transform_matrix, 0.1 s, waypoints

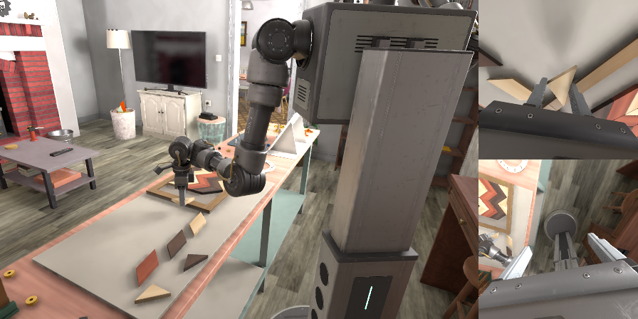R 315 -27 551, 0 0 -100, 0 -100 0, 110. L 250 529 67, -1 1 -100, 100 6 -1, 43. Base. Camera -700 415 621, 92 -9 -38, -9 -100 4
right matrix: 1.000 0.000 0.000 0.315 0.000 -1.000 0.000 -0.027 0.000 0.000 -1.000 0.551; gripper: 0.110
left matrix: -0.057 0.998 -0.006 0.250 0.998 0.057 0.005 0.529 0.006 -0.005 -1.000 0.067; gripper: 0.043
base: 0.000 0.000 0.000

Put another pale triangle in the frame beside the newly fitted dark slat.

right matrix: 1.000 0.000 0.000 0.315 0.000 -1.000 0.000 -0.026 0.000 0.000 -1.000 0.550
left matrix: -0.109 0.994 -0.001 0.279 0.994 0.109 0.000 0.497 0.000 0.000 -1.000 0.065; gripper: 0.038
